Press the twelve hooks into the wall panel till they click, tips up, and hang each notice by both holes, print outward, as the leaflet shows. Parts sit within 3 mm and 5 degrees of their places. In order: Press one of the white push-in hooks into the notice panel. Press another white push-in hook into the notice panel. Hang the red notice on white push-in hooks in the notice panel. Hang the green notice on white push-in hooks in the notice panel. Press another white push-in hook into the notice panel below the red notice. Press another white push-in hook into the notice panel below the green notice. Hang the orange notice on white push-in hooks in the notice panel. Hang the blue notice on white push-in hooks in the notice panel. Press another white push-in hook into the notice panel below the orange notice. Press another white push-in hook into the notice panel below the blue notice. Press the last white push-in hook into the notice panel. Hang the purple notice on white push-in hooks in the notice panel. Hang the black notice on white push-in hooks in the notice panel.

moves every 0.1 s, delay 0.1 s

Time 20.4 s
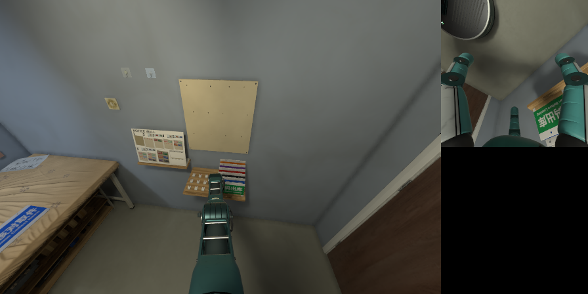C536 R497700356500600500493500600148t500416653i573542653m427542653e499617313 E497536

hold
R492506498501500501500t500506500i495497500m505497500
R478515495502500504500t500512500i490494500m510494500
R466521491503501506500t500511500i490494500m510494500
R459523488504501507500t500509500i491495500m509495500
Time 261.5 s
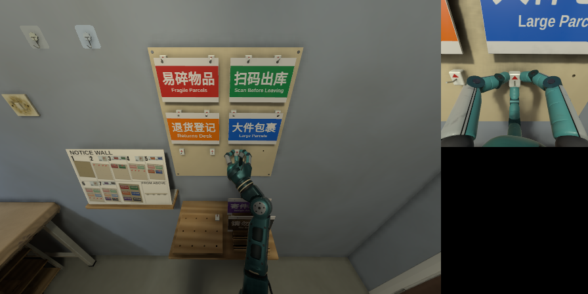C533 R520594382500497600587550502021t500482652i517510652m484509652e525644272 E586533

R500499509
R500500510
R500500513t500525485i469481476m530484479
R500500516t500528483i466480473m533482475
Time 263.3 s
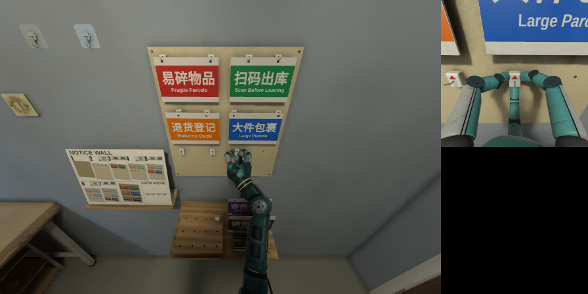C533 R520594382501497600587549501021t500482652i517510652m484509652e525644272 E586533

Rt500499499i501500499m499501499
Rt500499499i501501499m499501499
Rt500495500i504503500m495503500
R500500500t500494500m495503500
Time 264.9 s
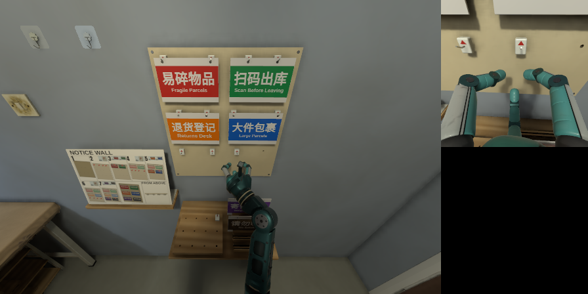C533 R517607373494517598587549497037t500473652i523514652m477513652e524648265 E586533

R482528506485495499500
R481528504485495499500
R481528502485495499500
R481527500485496499500
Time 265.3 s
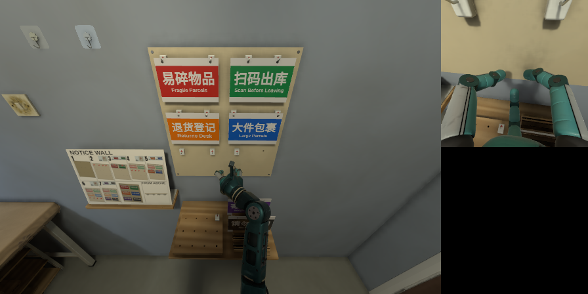C533 R509621376487539591588547493037t500473652i523514652m477513652e523646269 E586533

R482526499485497499500
R484527499485497499500
R487527500485497499500
R490526500485497498500
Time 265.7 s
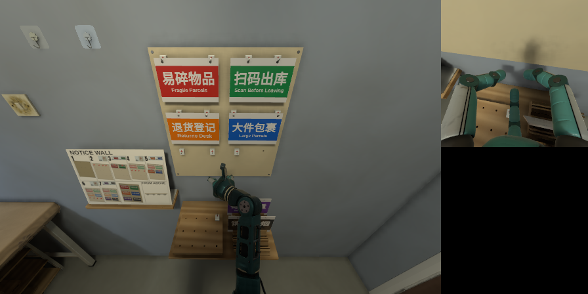C533 R501632375484556581589543488037t500473652i523514652m477513652e521644273 E586533

R491525499485498498500
R491524498484499498500
R491523495484500497500
R492521492485500497500
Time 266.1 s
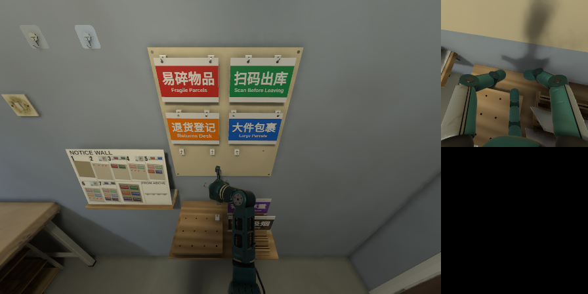C533 R496645374483576563591536481037t500473652i523514652m477513652e519641277 E586533

R491520490485501497500
R492519488485502497500
R492518487485502497500
R494516486485503497500
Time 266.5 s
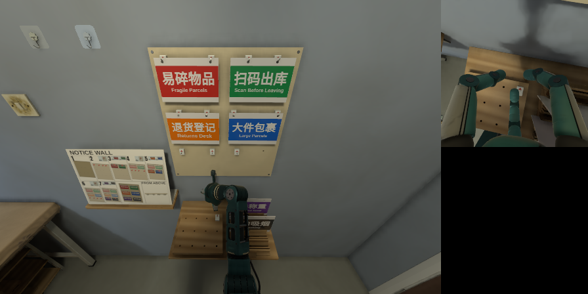C533 R493654370487587547592528473037t500473652i523514652m477513652e516639281 E586533

R495515486485504497500
R498513487485504497500
R502511488485505497500
R508509492486506498500
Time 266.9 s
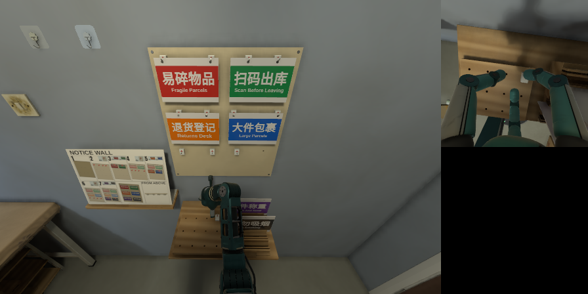C533 R491662363494597523592514463037t500473652i523514652m477513652e513637283 E586533

R513508496487506498500
R515510500488506498500
R514513504491505498500
R508518503496503499500
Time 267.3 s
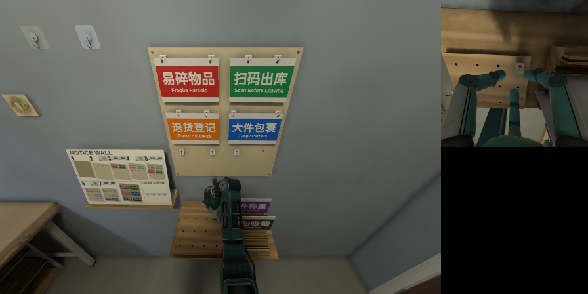C533 R496666360499600504588503453037t500473652i523514652m477513652e514633288 E586533

R503519501
R501512499
R500504499
hold
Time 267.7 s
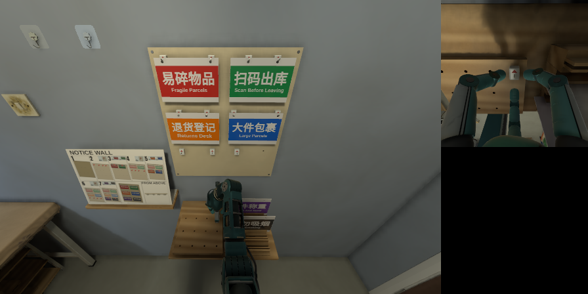C533 R498673361500600500587500450037t500473652i523514652m477513652e515633288 E586533

hold
R500506502
R500512503
R500512502
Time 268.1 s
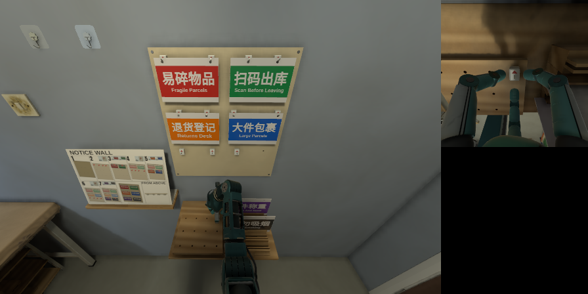C533 R498674361500600500587500450037t500473652i523514652m477513652e515633288 E586533

R500509500
R500506500500500500500
hold
R500500500
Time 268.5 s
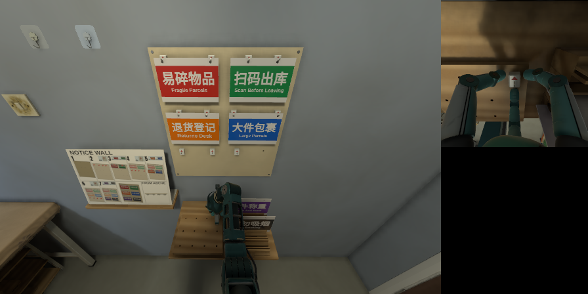C533 R498679361500600500587500450037t500473652i523514652m477513652e515633288 E586533

Rt500502500i498499500m501499500
Rt500504500i496498500m503498500
hold
Rt500504500i496498500m503498500
Rt500504500i496498500m503498500
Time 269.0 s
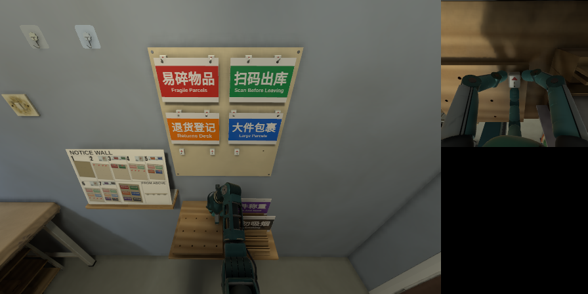C533 R498679362500600500587500450030t500477652i520512652m480512652e515633288 E586533

Ri496498500m503498500
Rt500499500i496498500m499501500
Rt500510495i486492492m514492493
Rt500523488i473484481m528484482
Rt500525487i471483479m530483480
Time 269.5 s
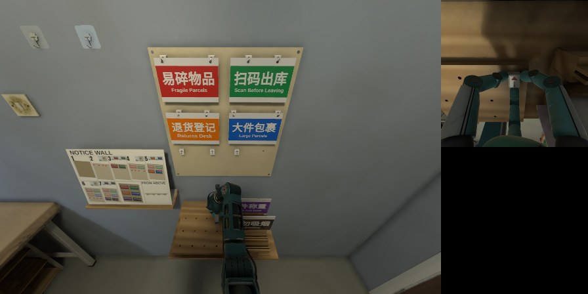C533 R498679362500600500587500450025t500479652i517510652m481511652e515633288 E586533

R500499500t500521489i475485483m526485484
R500494500m525485484
R500487501
R499477501m524485484
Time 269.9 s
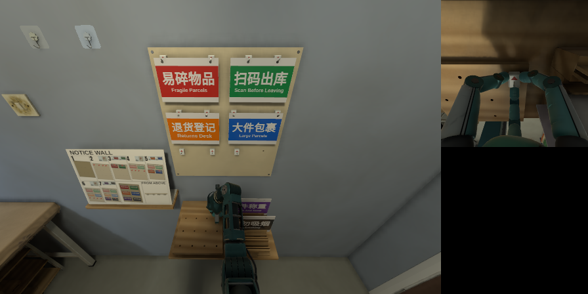C533 R498678361500600500587500450021t500481651i516509651m483510651e515633288 E586533

R498470500501499500500
R490474497506498501500
R483480497511497501500
R484481499513496501500t500522488i473484481m526484482
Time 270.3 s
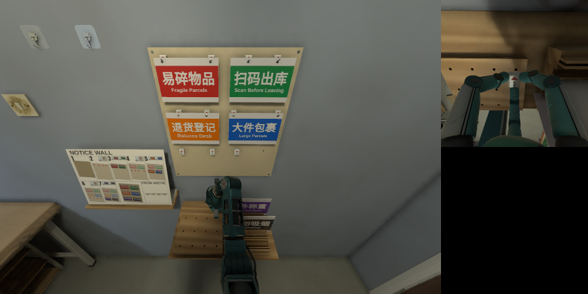C533 R496667361499600504587503452021t500481651i516509651m483510651e514633288 E586533

R489479504514496502500t500524486i472483479m528483480
R497477510514497502500m528483481
R503474514514498502500t500524487m527483481
R508472514514498502500
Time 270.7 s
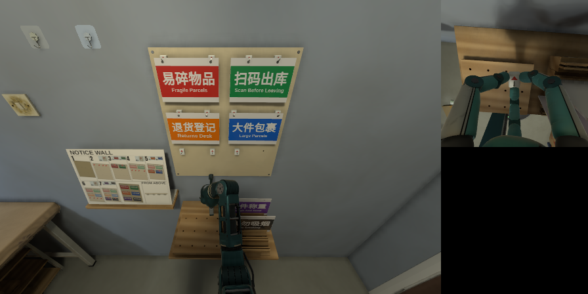C533 R491658364496597525590514458021t500481651i516509651m483510651e513636284 E586533

R511472514514498503500
R514472513514499503500
R517471511515500502500
R518472509515500502500
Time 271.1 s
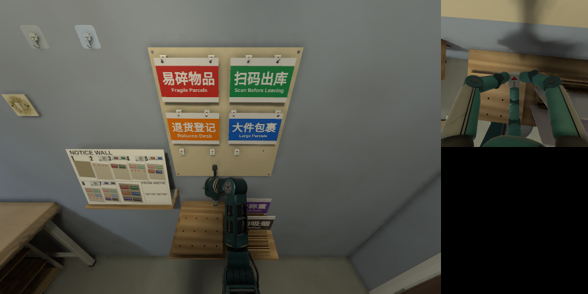C533 R496645371492589545590526465021t500481651i516509651m483510651e516636284 E586533

R519474508515499502500
R521475506515500501500
R523476504515501501500
R524478502515501501500
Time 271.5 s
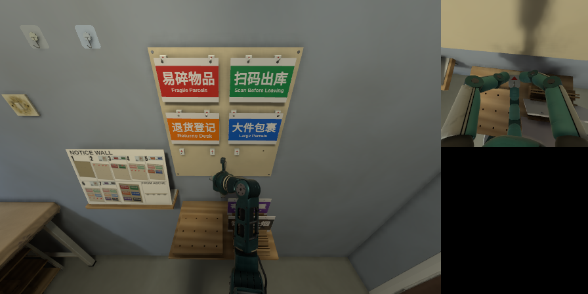C533 R504633375489576564589536472021t500481651i516509651m483510651e521638283 E586533

R525480500515501501500i472482480m527483481
R526480499515501501500i472482480m527483481
R526481497514501501500i472482479m527483481
R526481496514501500500i472482479m527483481
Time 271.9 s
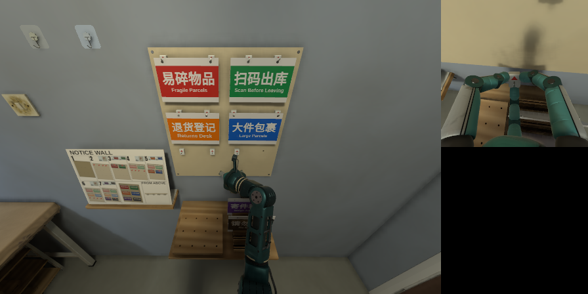C533 R515623376489560579588543480021t500481651i516509651m483510651e527640278 E586533

R526482496515502500500i472482479m527483481
R526481495515502500500i472482479m527483481
R526481494514502500500i472482479m527483481
R526482494514502500500i472482479m527483481
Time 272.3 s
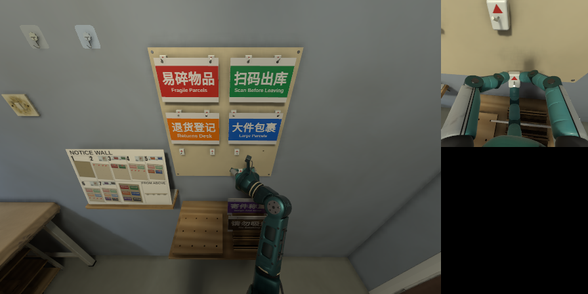C533 R527614374491541591587547488021t500481651i516509651m483510651e531643273 E586533

R525481494515503500500i472482479m527483481
R525481493514503500500i472482479m527483481
R524482493514503500500i473482479m527483481
R524482494514503500500i473482479m527482481
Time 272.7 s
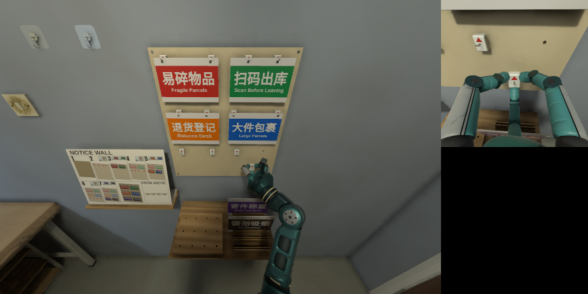C533 R538605371494521598587549495021t500481651i516509651m483510651e535644269 E586533

R523482496513503500500i473482479m527482481
R520484500511503500500i473482480m527482481
R515488504509503500500i473482480m527482481
R508493508506502500500i473482479m526482481
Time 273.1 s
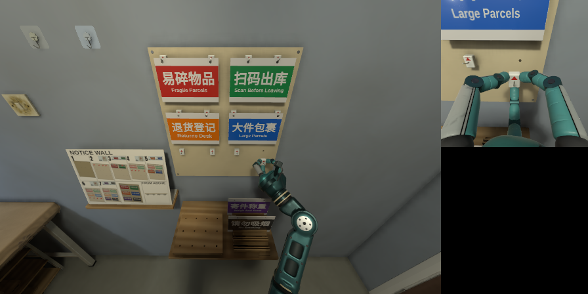C533 R548597370498501600587550501021t500481651i516509651m483510651e538644267 E586533

R503498509502500500500i473482479m526482481
R500500506i473482479m526482481
Ri473482479m526482481
Ri473482479m526482481
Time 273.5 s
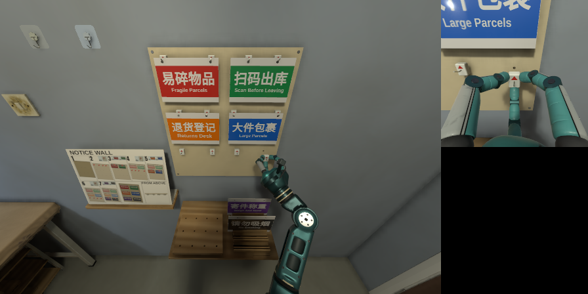C533 R550595373499496600587550502021t500481651i516509651m483510651e539643269 E586533

Ri473482479m526482481
R500499501i473481479m526482481
R500498507i473481479m526482481
R500496513t500521488i476483482m524483484
R500497514t500521489i476483483m523484485
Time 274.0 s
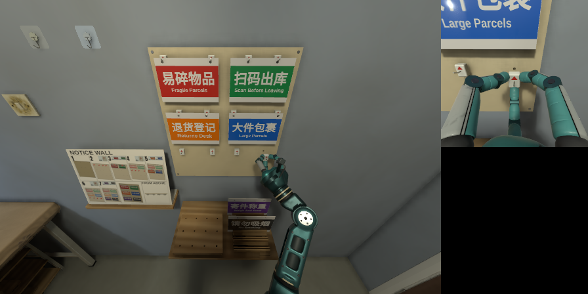C533 R550595374499496600587550502021t500481651i516509651m483510651e539643270 E586533

R500499511i476483483m523484485
R500500508i476483483m523484485
R500500506i476483483m523484485
R500500506i477483483m523484485
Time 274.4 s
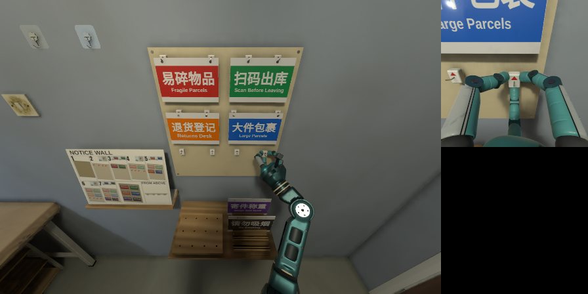C533 R550594380499497600587550502021t500481651i516509651m483510651e539640273 E586533

R500500506i477483483m523483485
Ri477483483m523483484
Ri477483483m523483484
Ri477483483m523483484
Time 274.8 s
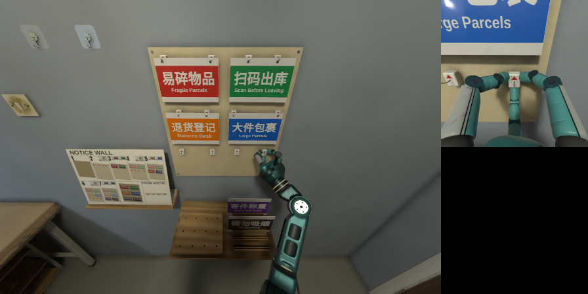C533 R550594382499496600587550502021t500481651i516509651m483510651e540639275 E586533

Ri477483483m523483484
Ri477483483m523483484
Ri477483483m523483484
R500500502i477482483m522483484
R500499504i477482483m522483484
R500499507i477482483m522483484
R500499509i477482483m522483485
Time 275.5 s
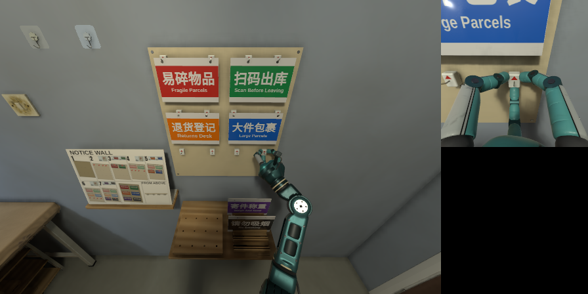C533 R550594383499497600587550502021t500481651i516509651m483510651e540639275 E586533

R500499512t500523488i475481482m524482484
R500500515t500525485i472480478m527480480
R500499516500501499500t500527484i467481474m533481475
Rt500528482i466480472m534480473
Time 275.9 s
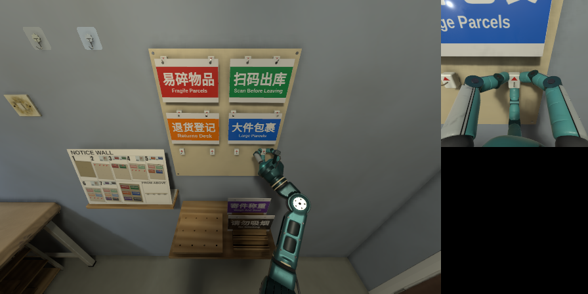C533 R550594385499496600587550503021t500481651i516509651m483510650e540638278 E586533

R500499511t500528483
R501499505
R500499499
R500499496500500500500
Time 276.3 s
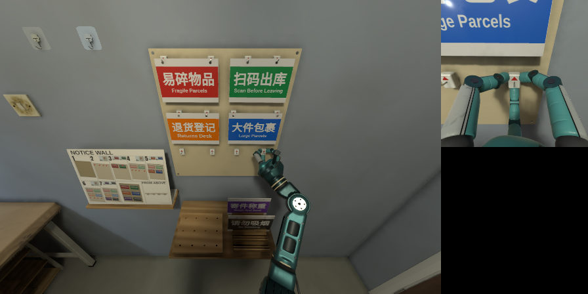C533 R550594384500497600587550502020t500481650i516509651m484509650e540638277 E586533

R500499494
hold
hold
R500499494t500522488i472484481m527485482
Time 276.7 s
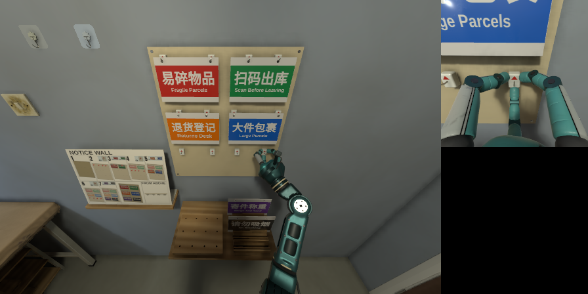C533 R550594382500497600587550502020t500481651i516509651m484509650e540639275 E586533

Rt500508497i490494495m510494495
Rt500499500i501500500m499500500
hold
Rt500499499i501500499m499500499
Rt500499499i501500499m499501499
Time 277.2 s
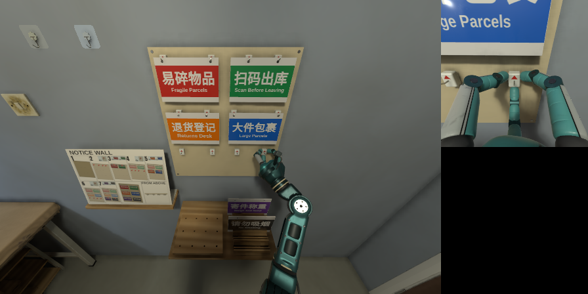C533 R550594382500497600587550502025t500479652i518510652m482511651e540639275 E586533

Rt500497500i502501500m498501500
R499500501t500498500i502501500
R499500499t500499502i500500501m499501502
R499500489t500502502i498499502m501499502
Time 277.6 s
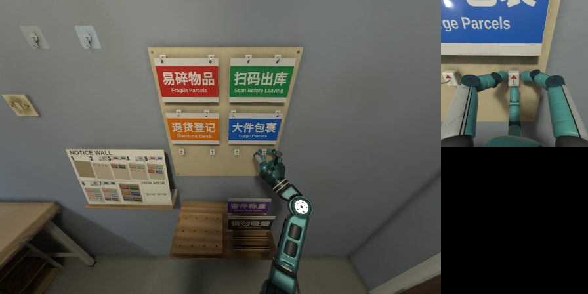C533 R550594382500497600587550502029t500477651i519511651m480511651e540639275 E586533

R500500477i498499501
R500500467502501497500t500505500i496498500m504498500
R498500463504502494500t500505500m505497500
R495501471505502491500t500505498i494497498m506497498
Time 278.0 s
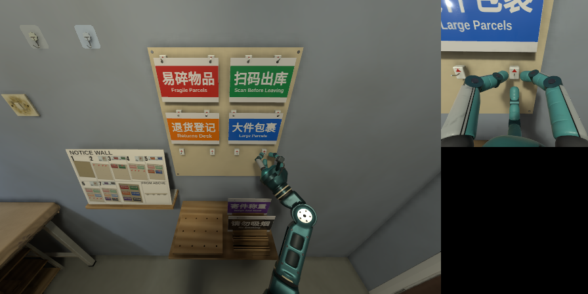C533 R550594373500496600588548502025t500479653i517510653m481511653e539643269 E586533

R493501482507503488500t500513494i483490491m517490491
R492502488507503487500t500503499i497498499m504498499
R492502489507503487500t500507498i492496496m508495496
R492501490507503487500t500494503i508505504m493504504
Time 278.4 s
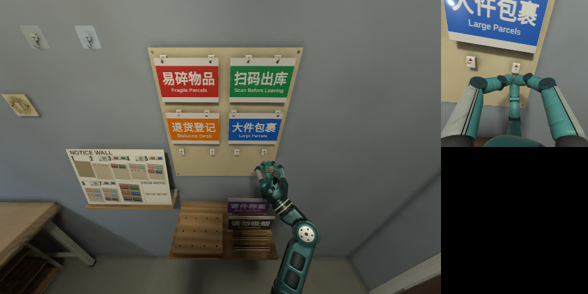C533 R548594363503486599594533502001t500490649i507504648m492504648e535648261 E586533

R491500490507504487500
R492500491507504487500
R492500492507503488500
R493501493505502490500
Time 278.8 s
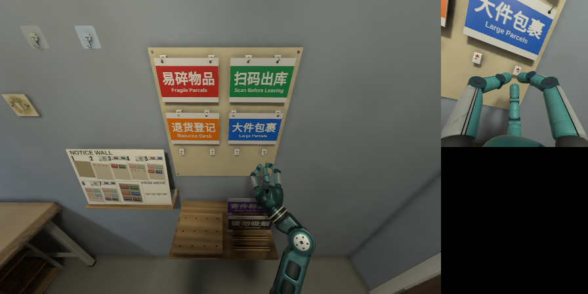C533 R544594359505475597599514499015t500484652i514508652m487508652e532650257 E586533

R494500494504502491500
R494500494505502491500
R494500494504502492500
R497500496502502495500
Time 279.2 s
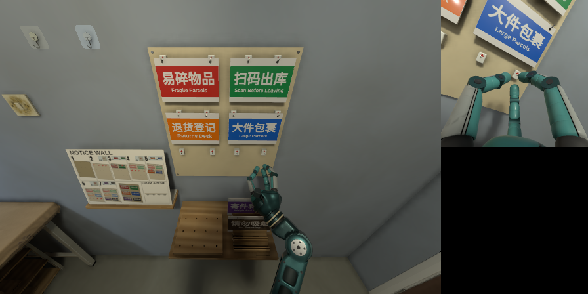C533 R541594356504466594600499496016t500484652i515508652m486508652e530651254 E586533

R499500499
hold
hold
hold
B505500501
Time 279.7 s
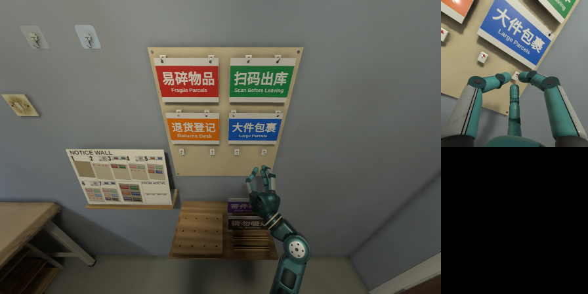C533 R540594355504464593600495494016t500484652i515508652m486508652e529652253 E586533

B515500504
B527500508
B537500512
B546501515
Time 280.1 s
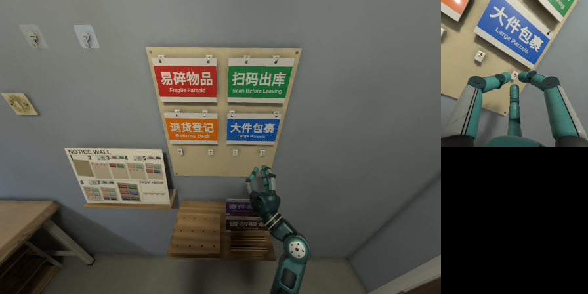C533 R541594355504464593600494494016t500484652i515508652m486508652e531652253 E586533

B554501518
B560501518
B563501519
B565501520
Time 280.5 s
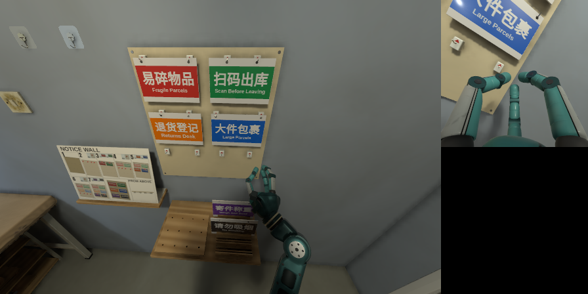C533 R540594355504464593600495494016t500484652i515508652m486508652e530652253 E586533

B566501520
B564501520
B560501519
B555501517
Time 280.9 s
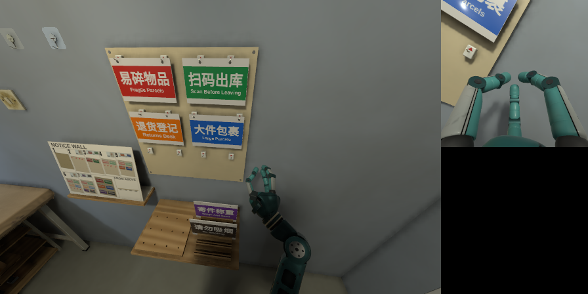C533 R540594355504464593600495494016t500484652i515508652m486508652e529652253 E586533

B548501514
B539501511
B529500508
B518500504
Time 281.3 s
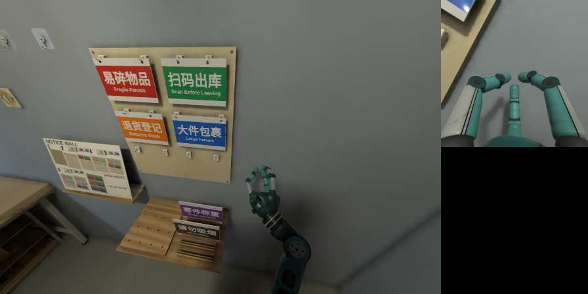C533 R540594355504464593600495494016t500484652i515508652m486508652e528652253 E586533

hold
hold
hold
hold
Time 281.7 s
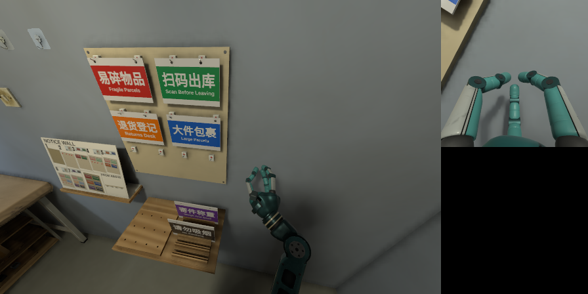C533 R540594355504464593600495494017t500484652i515508652m486508652e529652253 E586533

hold
hold
hold
hold
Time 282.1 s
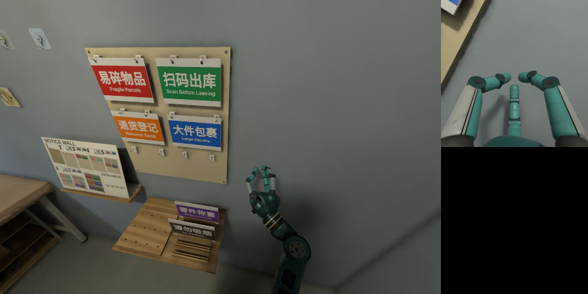C533 R540594355504464593600495494017t500484652i515508652m486508652e529652253 E586533

hold
hold
R498506500502499495500t500498500i502501500m498501500
R495512501505498490500
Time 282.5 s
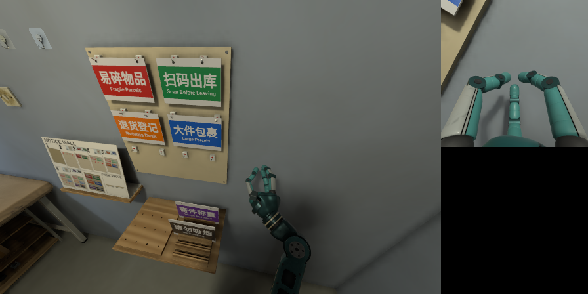C533 R540594355504464593600495494017t500484652i515508652m486508652e529652253 E586533

R494514501505498490500
R494513500505498491500
R494512500505497491500
R495512500504498491500
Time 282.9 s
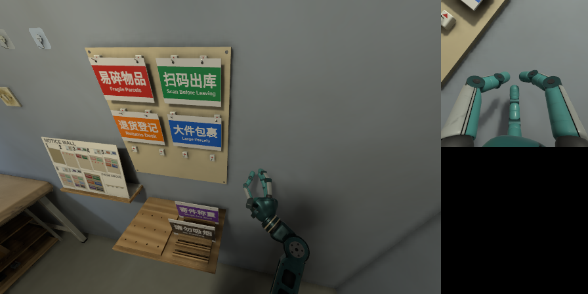C533 R538598355497458591598483495020t500482652i516509652m484509652e529652252 E586533

R495512500504498491500
R495513500505498491500
R496512500505498491500
R495512500504498491500
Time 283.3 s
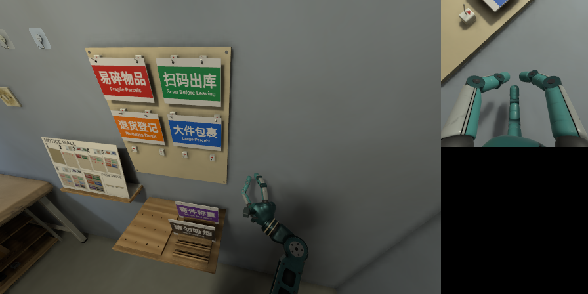C533 R535604355487452587595468497021t500482652i516509652m484509652e529652251 E586533

R495512500504498491500
R495513499505497491500
R496513499505497491500
R496512500505498492500
